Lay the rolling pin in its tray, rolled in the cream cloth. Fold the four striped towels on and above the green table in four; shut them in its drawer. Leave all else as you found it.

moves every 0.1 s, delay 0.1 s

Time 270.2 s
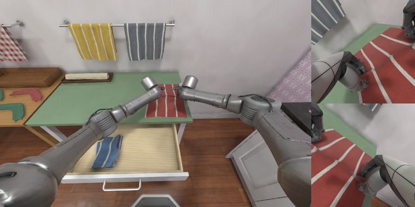C546 R545652418500600501500499600027t516532633i525574635m506577635r488576632e595583320 L492652418500600501500501400028t515469633i524426635m507423635r488423632e441603319 E500546

R499504495t500505499i500497499m500498499r500494500 L498504496m500499501r500503500
R499505495t501511497i499493498m500496499 L499504496t500496500i500503500m500502500r500505500
R499504495t501516496i499491498m500495499 L499505495t501488497i499508498m500505499r500504500
R500503496t501513496i499492498 L499505495t502481494i499512497m500507498r500503500
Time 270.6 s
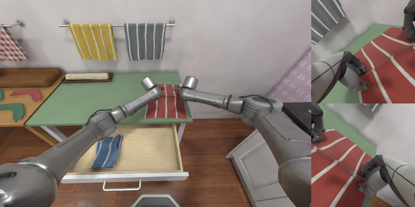C546 R545653417500600501500499600014t517541631i524569634m506573634r488571632e596583320 L493652417500600501500501400025t516467633i525427635m507424635r488428632e440604318 E500546

R500503495t500509497i500494499m500497500r500499500 L498504495t501484495r500502500
R500502495t499505498i500495499m500497500r500498500 Lt500491497i500507499m500503500r500502500
Rt499503499r500497500 L498502496t499496499m500502500r500503500
Rt499503499m500498500 Lt499497499i499505499m500502500
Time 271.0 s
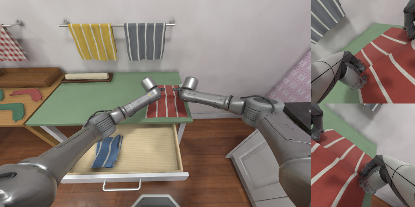C546 R545653416500600501500499600003t519548629i524564633m506569633r488569632e597583319 L492653416500600501500501400003t518453629i524435633m507431633r489431632e440604318 E500546

Rt499502500r500498500 Lt499497500m500502500r500503500
Rt498500501i500498500m500499501 Lt499499501i500503500
Rt498499501r500498500 Lt498501501i500502500m500500501r500502500
Rt498498501 Lt498502501m500501501r500502500
Rt498497502i500500501r500498500 Lt498503501i500501500r500502500
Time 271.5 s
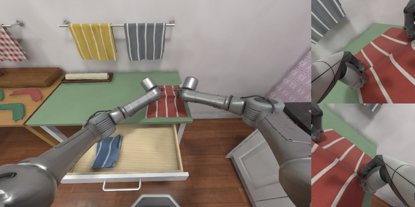C546 R545653416500600501500499600003t518547630i524564633m506568634r488566632e597583319 L492653416500600501500501400003t518453630i524436634m507432634r489434632e439604318 E500546

Rt498495502i500501501m500501501 Lt498505502i500500501m500500501
Rt498494502i500502501 Lt498506502i500499501m500499501r500501500
Rr500498500 Li500498501r500501500
Rt499496501 Lr500502500
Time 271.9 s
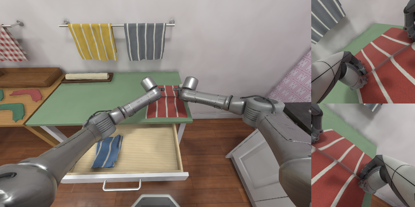C546 R545653416500600501500499600008t517542632i524564634m506568634r488565632e597583319 L492652416500600501500501400008t517459633i524436634m507432634r489436632e439604318 E500546

Rt499496501i501503501m500501501 Lt499503501
hold
Rt499496502
hold
Rt499498501i500501501 Lt499500500
R500501498t500504499i500497500m500499500 L499501499t500496499i500501500m500501500
R500499498t501511496i499494498m500496499 L499499499t500491497i500504498m500502499
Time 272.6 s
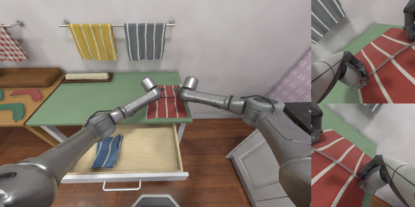C546 R545652416500600501500499600010t517541633i525565635m506569635r488563632e597583319 L492652416500600501500501400010t517460633i524436635m507432634r489438632e440604318 E500546

Rt501515495i499491497m500495499r500499500 Lt501485495i499508498m500504499
R499498499t500511496m500496499 L499498498t501487495i499507498
R499498498t500508497 Lt500490496m500503499
Rt500507497i499494498r500499500 Lt500492497r500501500
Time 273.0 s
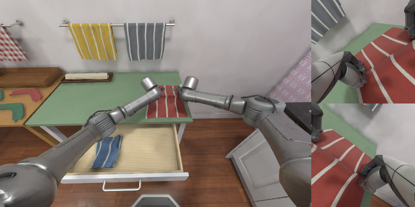C546 R545652415500600501500499600001t518547631i525562634m506565634r488563632e597583319 L492652415500600501500501400000t518453631i524438634m507435634r489438632e439604317 E500546

Rt500505499i499495499 Lt500494498m500502500
Rt500507497i499494498 Lt500492497
Rt500510496i499492497m500497499r500499500 Lt500490497i499508498m500502500
Rt500511496 Lt500490496i499508497m500503499r500501500
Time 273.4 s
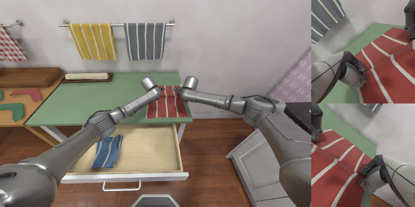C546 R545652415500600501500499600000t518547632i524562634m506565634r488562632e597583319 L492652415500600501500501400000t518453631i524437634m507436634r489438632e439604317 E500546

Rt500511496m500497499 Lt500489496i499509497
Rt500511495 Lt500489496m499503499r500502500
Rt500511495i499491497m500497499r500499500 Lt500489496
Rt500511495 Lt500489496i499510497
Rt500511496 Lt500489496m500503499
Rt500511496 Lt500489495m500504499
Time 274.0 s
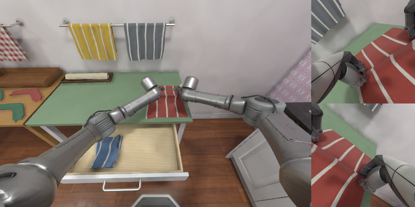C546 R545652415500600501500499600000t518547632i525562634m507564634r488560632e597583319 L492652415500600501500501400000t518452632i524437635m506437634r489441632e439604317 E500546

R499498499t500511496 L499499499t501488495i499511496r500501500
R499495499t500511495m500496499 L499495499t501488495
R500489500t500511495i498490497 L499490499t501488495
R500483500501500500500t500511495 L499483499501501500500t501488495
R500477499t500512496r500499500 L499478499t501488495m500503499
